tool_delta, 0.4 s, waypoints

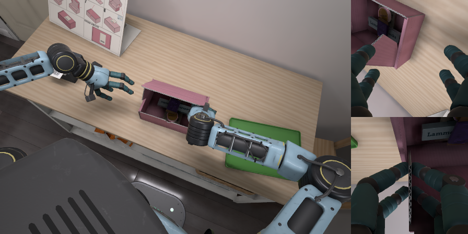R 138 716 320, 19 78 60, -93 -5 36, 0, tips 19 -6 131, 19 7 131, -19 7 131, -19 -7 130. L -163 697 386, 57 82 1, -82 57 2, 86, tips 19 51 131, 19 -51 132, -19 -51 131, -19 51 131. Base. Camera 862, 5 92 38, 100 -6 0

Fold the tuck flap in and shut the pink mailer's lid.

R500500500500500500500t500516492i500476485m500477486r500523485 L493503502525521474501t500501500i500500500m500499500r500500500 B500500500
